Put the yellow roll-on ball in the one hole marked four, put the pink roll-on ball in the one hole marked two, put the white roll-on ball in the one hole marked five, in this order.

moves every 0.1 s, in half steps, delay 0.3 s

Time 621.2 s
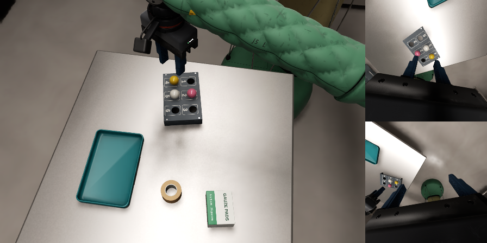C561 R437593409500600500444500583110e427584526 L490631360500600500427500568041e607604322

hold
hold
hold
hold
hold
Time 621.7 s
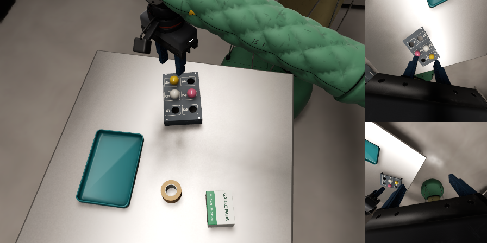C561 R437593409500600500444500583110e427584527 L490631360500600500427500568041e607604322

done
